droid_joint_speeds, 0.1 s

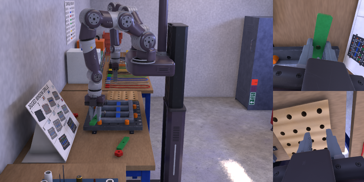R joints 54 44 25 117 0 -7 -54, 224 -410 127, 0 0 -100, 0 -100 0, 35. L joints 26 50 22 117 1 -10 51, 306 312 107, 0 1 -100, 98 -19 0, 26. Torso joints 885. Base. Camera 161 1751 692, -4 -96 -29, -100 4 2

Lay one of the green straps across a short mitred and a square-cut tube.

[0.00, 0.00, 0.00, 0.01, 0.00, 0.00, 0.00, 0.63, -0.78, -0.09, 0.25, 0.28, 0.00, -0.48, 1.04, 0.83, 0.000, 0.000, 0.000, 0.00]
